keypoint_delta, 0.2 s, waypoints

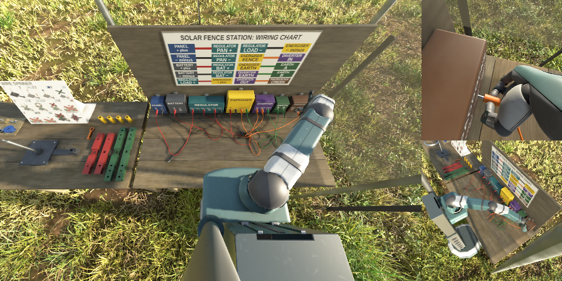R 626 838 633, -35 80 48, 84 50 -21, 2, tips 18 35 106, 19 58 107, 7 46 62. Base. Head 0 64. Camera 896, 0 90 44, 100 0 0

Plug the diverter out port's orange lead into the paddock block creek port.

R501496502504502499496498501t502516491i503484490m500500500 B500500500
